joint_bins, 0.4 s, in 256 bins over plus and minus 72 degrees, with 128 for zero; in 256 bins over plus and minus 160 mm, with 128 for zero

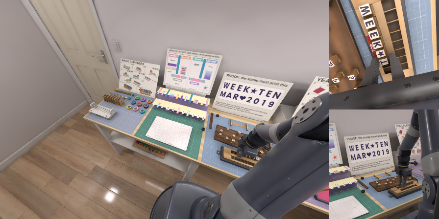R joints 22 34 104 0 42 -110, 415 -142 42, 1 0 -100, -100 3 -1, 24. Torso joints 465. Base. Camera 16 181 686, 65 24 -72, 35 -94 0

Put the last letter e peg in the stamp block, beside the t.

128 125 128 128 131 129 56 128 128 128 128
